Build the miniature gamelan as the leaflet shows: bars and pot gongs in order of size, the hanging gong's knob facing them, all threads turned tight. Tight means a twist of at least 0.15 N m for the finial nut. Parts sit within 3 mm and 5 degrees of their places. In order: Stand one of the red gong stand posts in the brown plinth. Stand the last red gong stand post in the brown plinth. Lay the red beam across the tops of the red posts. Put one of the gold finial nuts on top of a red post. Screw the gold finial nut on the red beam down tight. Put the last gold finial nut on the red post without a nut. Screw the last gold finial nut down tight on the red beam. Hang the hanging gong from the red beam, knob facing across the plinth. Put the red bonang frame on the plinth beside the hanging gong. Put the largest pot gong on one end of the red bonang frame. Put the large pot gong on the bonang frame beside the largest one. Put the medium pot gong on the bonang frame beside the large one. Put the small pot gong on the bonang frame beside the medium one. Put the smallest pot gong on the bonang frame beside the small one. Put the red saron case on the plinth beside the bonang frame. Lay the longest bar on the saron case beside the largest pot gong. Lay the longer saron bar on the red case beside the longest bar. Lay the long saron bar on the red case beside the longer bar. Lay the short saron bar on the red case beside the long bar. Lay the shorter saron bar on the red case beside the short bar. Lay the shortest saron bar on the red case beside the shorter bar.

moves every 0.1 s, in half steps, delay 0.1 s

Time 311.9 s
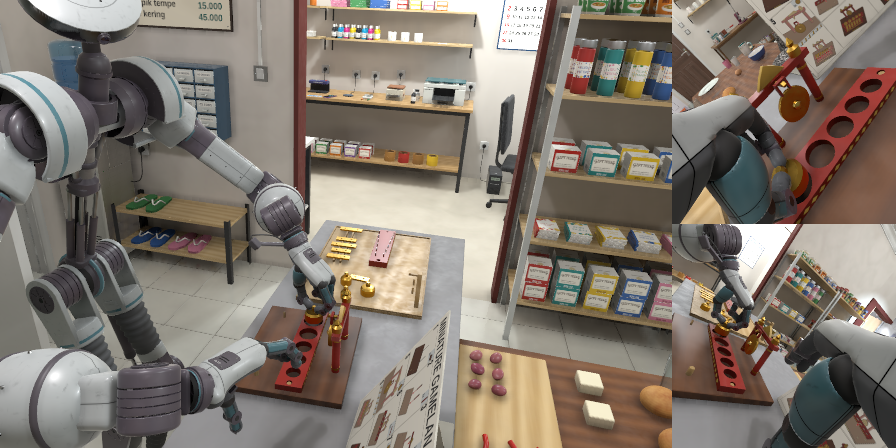C524 R476656415532588535559452565119t521486652i530630654m506630654e339637397 L497672504505600496420507559000t524456632i527429635m509444578e452644633

hold
L500502500502500501500
L499506502504500501500
L497508501504500501500
L499508502
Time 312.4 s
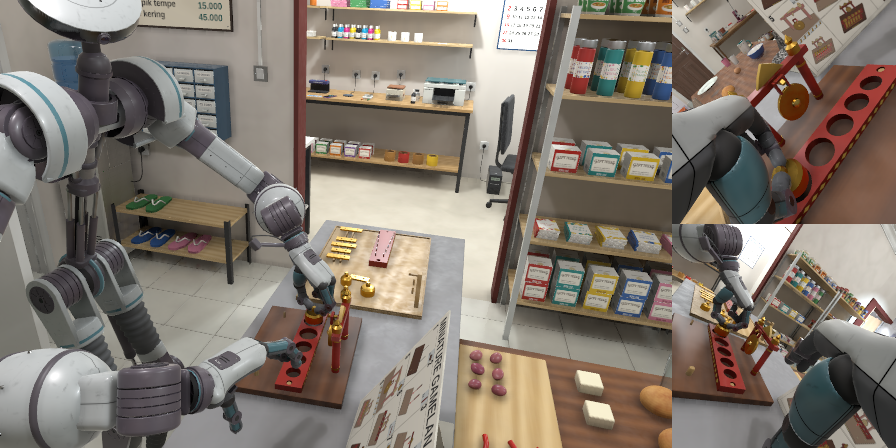C524 R476656415532588535559452565119t521486652i530630654m506630654e339637397 L496673504505600498420505560000t524456632i527429635m509444578e452644633

L500506500
L500508500
L500512500
L500516500
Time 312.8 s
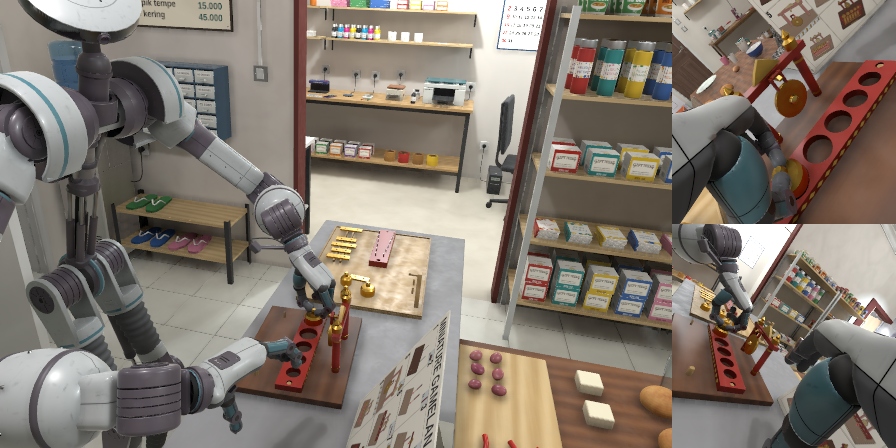C524 R476656415532588535559452565119t521486652i530630654m506630654e339637397 L496675504504600498420505560000t524456632i527429635m509444578e452644633

L500512500
Le503496503
L500500500
hold
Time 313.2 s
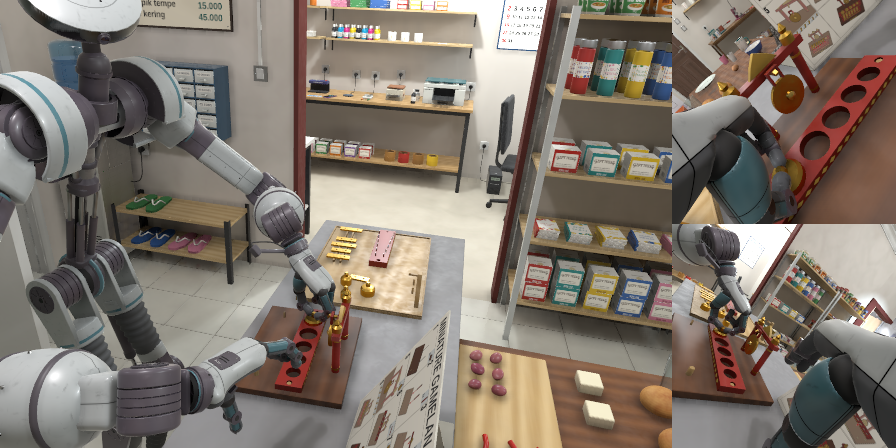C524 R476656415532588535559452565119t521486652i530630654m506630654e339637397 L496677504505600498420505560000t524456632i527429635m509444578e451645633

hold
Lt502493497i501506497
Lt500498499i500502499
Lt500501500i500499500
hold
Lt500501500i500499500
Li500499500
L500498500t501501500
L500482500
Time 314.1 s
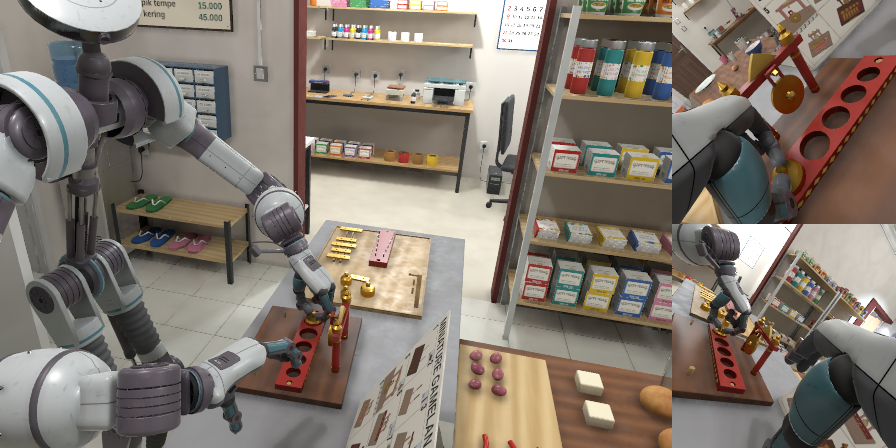C524 R476656415532588535559452565119t521486652i530630654m506630654e339637397 L496677504505600498420505560003t524458633i527427635m509444578e452644633

L504464506
L522462526500498500500i500499500m500501503
L543472551t499500500m500502508
L559484570500496500500i499498500m500502509
